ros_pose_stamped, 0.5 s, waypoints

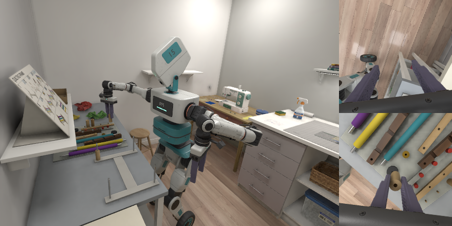R 315 -438 163, -1 3 -100, 40 -92 -3, 25. L 301 451 174, 0 0 -100, 97 26 0, 80. Base. Camera 858 813 709, -65 -67 -35, -74 67 7
right_pose: {position: {x: 0.3148, y: -0.4379, z: 0.1630}, orientation: {x: -0.979, y: -0.202, z: 0.004, w: 0.016}}
right_gripper: {position: 0.0251}
left_pose: {position: {x: 0.3006, y: 0.4506, z: 0.1741}, orientation: {x: -0.610, y: -0.792, z: 0.001, w: 0.001}}
left_gripper: {position: 0.0805}
base: {forward: 0.0000, left: 0.0000, turn_left: 0.000}

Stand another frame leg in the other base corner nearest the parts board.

right_pose: {position: {x: 0.3077, y: -0.2515, z: 0.1908}, orientation: {x: -0.985, y: -0.173, z: 0.003, w: 0.017}}
right_gripper: {position: 0.0159}
left_pose: {position: {x: 0.3003, y: 0.4506, z: 0.1738}, orientation: {x: -0.610, y: -0.792, z: 0.001, w: 0.001}}
